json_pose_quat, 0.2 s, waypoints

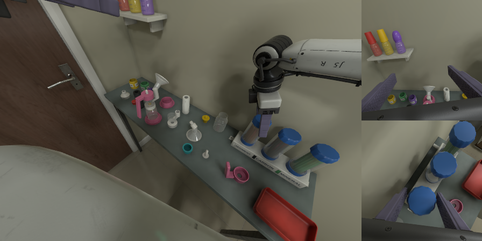R 527 -130 155, 4 -34 -94, -99 -12 1, 71. L 379 345 484, 96 -5 -29, -7 -100 -6, 128. Base. Camera 142 32 508, 61 27 -75, 40 -92 0
{"right": {"position": [0.527, -0.130, 0.155], "rotation": [0.116, 0.738, -0.652, 0.128], "gripper": 0.071}, "left": {"position": [0.379, 0.345, 0.484], "rotation": [0.003, -0.802, 0.046, -0.596], "gripper": 0.128}, "base": [0.000, 0.000, 0.000]}

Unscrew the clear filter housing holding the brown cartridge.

{"right": {"position": [0.526, -0.130, 0.155], "rotation": [0.128, 0.675, -0.717, 0.116], "gripper": 0.031}}
